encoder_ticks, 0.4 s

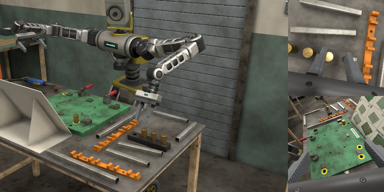R joints 100 73 -88 86 -25 83 -74, 437 -270 304, 2 91 -42, 100 -2 0, 110. L joints 37 109 -54 113 -96 42 27, 385 510 112, 49 9 -87, 18 -98 0, 36. Torso joints 363. Base. Camera 1321 1393 726, -68 -63 -36, -69 73 2
3182,2882,1045,3024,1758,2987,1211,110,2468,3286,1433,3335,959,2529,2350,36,363,0,0,2048

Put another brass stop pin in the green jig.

3182,2882,1045,3024,1758,2987,1211,110,2470,3298,1416,3319,987,2511,2313,36,363,0,0,2048
